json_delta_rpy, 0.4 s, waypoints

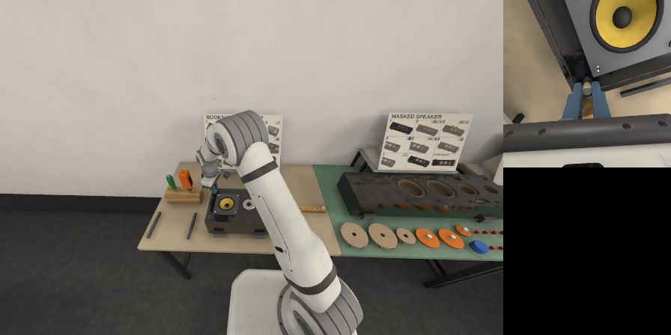R 525 357 144, 1 0 -100, -97 25 -1, 12. Base. Head 2 44. Camera 5 153 816, 72 3 -70, 4 -100 0

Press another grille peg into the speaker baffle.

{"arm": {"position": {"x": 0.1, "y": 0.1, "z": -9.2}, "rotation": {"roll": -0.1, "pitch": 0.1, "yaw": 0.0}, "grip": 0.00}, "base": {"forward": 0.1, "left": 0.1, "turn_left": 0.0}}
